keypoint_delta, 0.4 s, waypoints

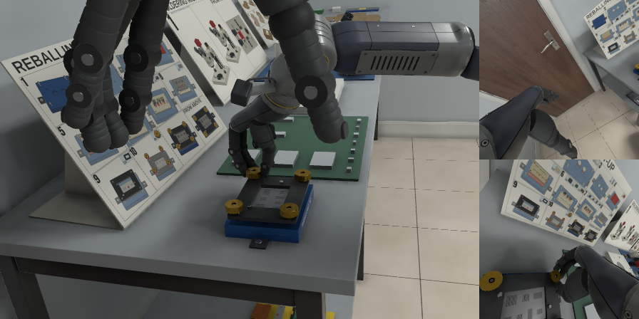R -6 343 713, 1 100 0, -67 1 74, 10, tips 7 35 122, 23 63 124, 6 57 123, -9 40 61, -21 40 54. L -19 87 249, 0 100 0, 96 0 -29, 96, tips 15 12 123, 21 -106 124, 4 -106 125, -13 -107 122, -28 -104 102. Base. Camera 390, -4 41 91, 100 9 0

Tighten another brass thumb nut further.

R498499496487499505506499495t508506499i500497499m500497499r499501496l500501497 L499501499500499501500499501 B500500500
